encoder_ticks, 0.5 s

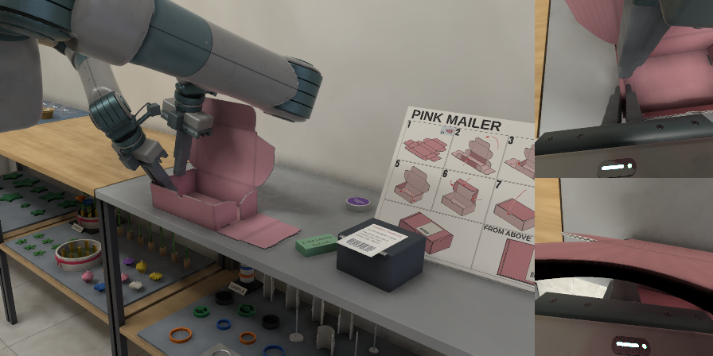R joints 67 12 -86 96 -110 77 -99, 538 97 77, 0 25 -97, 2 -97 -25, 0. L joints 77 25 -124 127 24 -85 122, 509 106 32, 56 1 -83, 2 -100 0, 9. Torso joints 761. Base. Camera -244 -877 492, 71 62 -33, 66 -75 1
2814,2184,1070,3138,793,2927,926,0,2925,2331,643,3495,2320,1085,3431,9,761,0,0,2048

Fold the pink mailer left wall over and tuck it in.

2795,2185,1057,3117,781,2909,909,0,2927,2332,644,3491,2322,1092,3429,6,759,0,0,2048
